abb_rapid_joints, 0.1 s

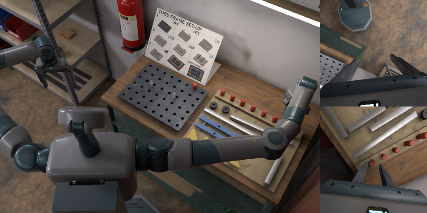R joints 61 90 -60 59 -89 90 -138, 378 -869 110, 1 1 -100, 96 29 1, 44. L joints 115 47 -102 116 -72 89 -114, 524 235 238, 0 0 -100, 0 100 0, 128. Torso joints 714. Base. Camera -490 -259 1510, 57 1 -82, -2 -100 -2
T_ROB_R: MoveAbsJ [60.7,90.0,-60.3,58.9,-89.4,90.2,-137.8], vmax, fine, tool0;
T_ROB_R: g_MoveTo 44.2;
T_ROB_L: MoveAbsJ [114.6,47.5,-101.8,115.7,-72.3,88.9,-113.6], vmax, fine, tool0;
T_ROB_L: g_MoveTo 128.0;
Set_torso [714.0];
Set_base [0.0,0.0,0.0];

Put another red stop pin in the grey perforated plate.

T_ROB_R: MoveAbsJ [59.8,89.8,-61.0,57.7,-89.4,88.9,-138.1], vmax, fine, tool0;
